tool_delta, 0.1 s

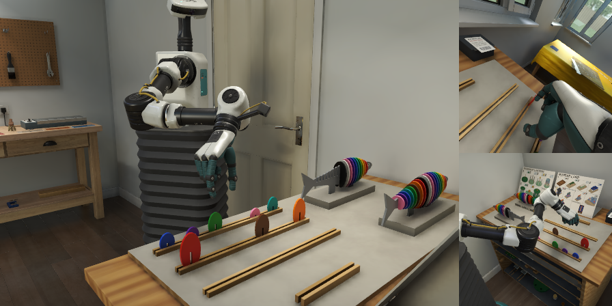R -18 263 796, 13 98 -13, -61 -3 -79, 36, tips 15 11 125, 15 82 125, 6 44 74, -10 40 66, -21 39 59. Base. Camera 439, 0 22 98, 100 1 0

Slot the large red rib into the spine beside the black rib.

R488562508497503517499t500500500i500500500m500500500r500500500l501500500 B500500500
